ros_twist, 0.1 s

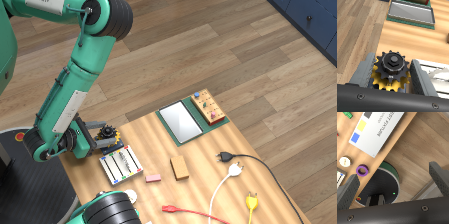R 614 -322 275, 0 0 -100, 0 -100 0, 110. L 444 37 65, 60 64 -48, 73 -68 -1, 55. Camera 692 -464 1019, -8 55 -83, 97 25 7

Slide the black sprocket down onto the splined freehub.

right_twist: {linear: {x: 0.000, y: 0.000, z: 0.000}, angular: {x: 0.00, y: 0.00, z: 0.00}}
right_gripper: {position: 0.110}
left_twist: {linear: {x: 0.001, y: 0.002, z: -0.042}, angular: {x: 0.00, y: 0.00, z: 0.00}}
left_gripper: {position: 0.046}
